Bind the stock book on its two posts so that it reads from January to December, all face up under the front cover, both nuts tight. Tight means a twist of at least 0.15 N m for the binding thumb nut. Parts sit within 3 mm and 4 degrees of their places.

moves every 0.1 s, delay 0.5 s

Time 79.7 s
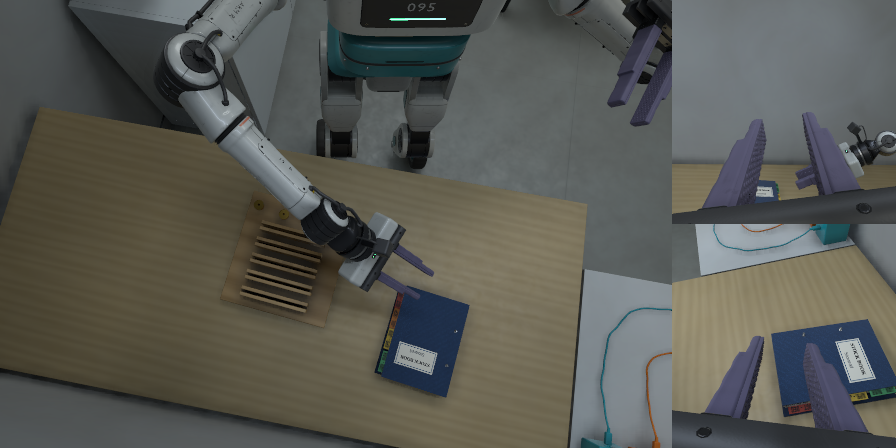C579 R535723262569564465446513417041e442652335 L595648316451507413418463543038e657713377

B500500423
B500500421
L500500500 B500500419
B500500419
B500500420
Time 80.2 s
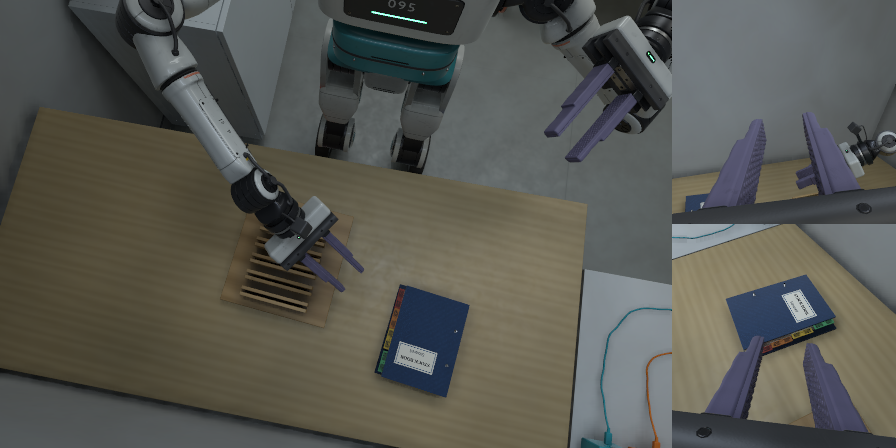C579 R499723266559564450428513432041e426652357 L570648304432507427430463561038e645713350

B500500422
B500500425
B500500428
B500500433
B500500439
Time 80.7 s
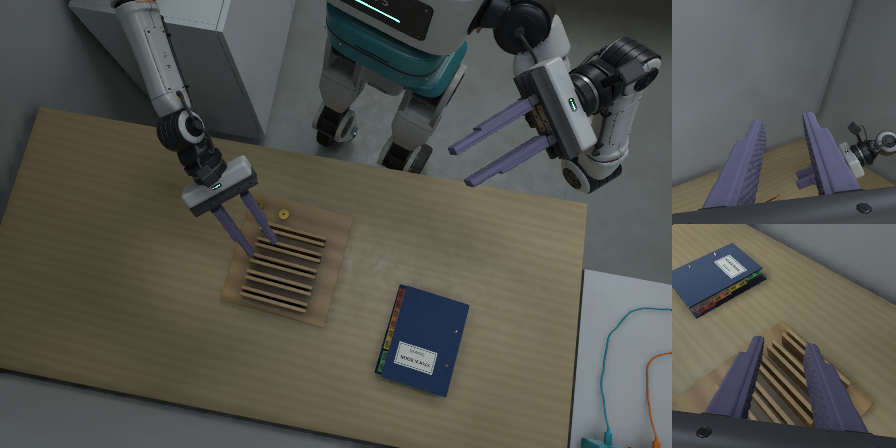C579 R455723283541563434411513457041e414652391 L534648297413507451452463580038e620713319

B500500445
B500500452
L501500500 B500500460
R501500499 B500500469
L501500499 B500500477
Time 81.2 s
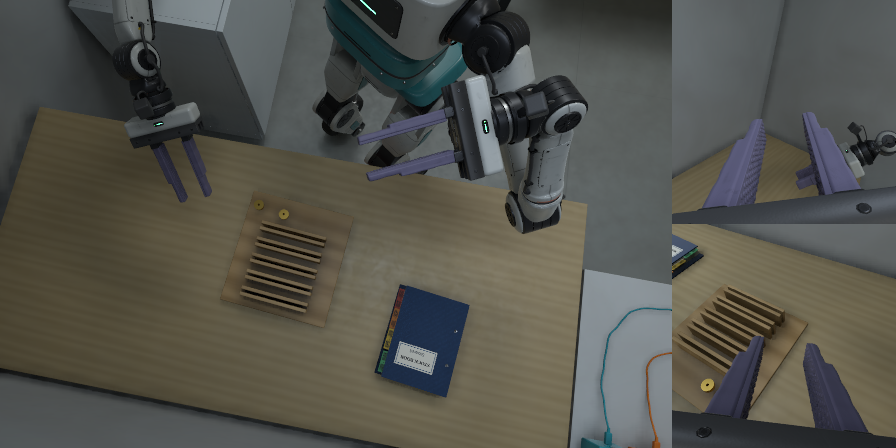C579 R422723308521563426402513483041e412652425 L502648301403507476475463590038e590713298

L501500499 B500500486
R500500499 L501500499
hold
hold
hold
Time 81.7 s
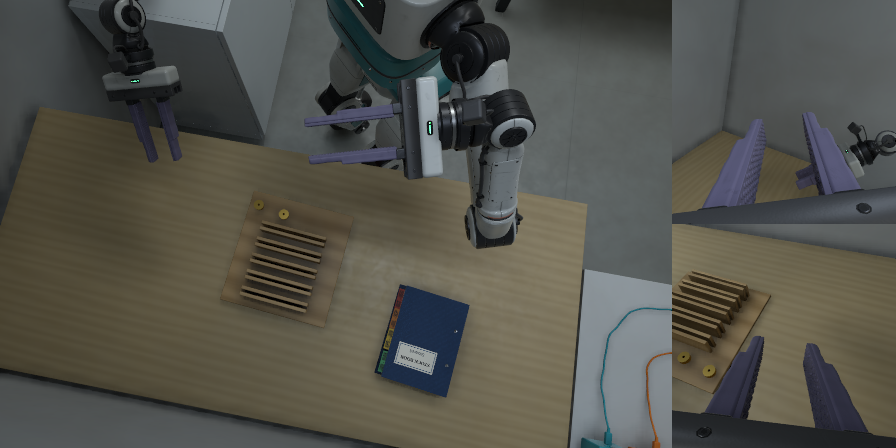C579 R407723327510563423401513499041e416652445 L485648307401507492490463592038e570713290

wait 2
L499501500
L497502500501501499500
L495503501501502498500
L492504502502503498500e494499499
L489506503502504497500e490500498
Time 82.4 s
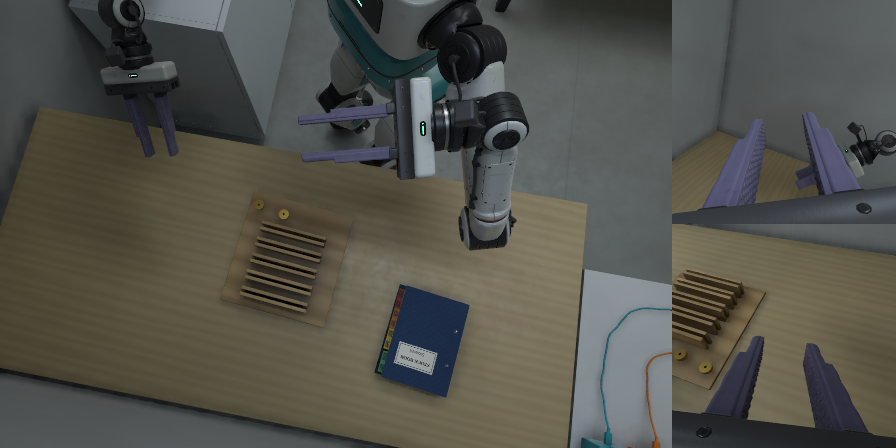C579 R406723328508564423401513500041e416652448 L484648308400507493491463593038e567713289

L486509503503505496500e490499499
L484511504503505495500e490499499
L481512506503506494500e488498497
L479515507504507493500e486497498
L477518508504508492500e486497498
